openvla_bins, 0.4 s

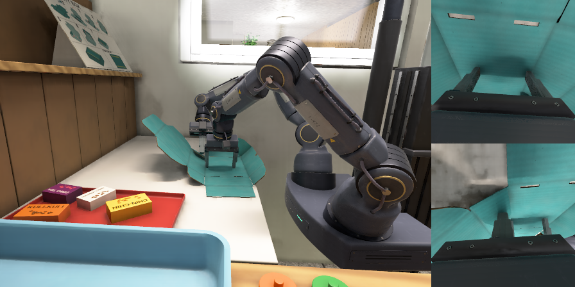R -56 29 1016, -1 94 -35, 100 2 4, 0. L 19 79 932, -4 84 54, -100 -2 -4, 91. Base. Camera 323, 3 -97 -25

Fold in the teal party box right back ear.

127 133 127 128 128 128 0 128 128 128 128 128 128 213 128 128 128
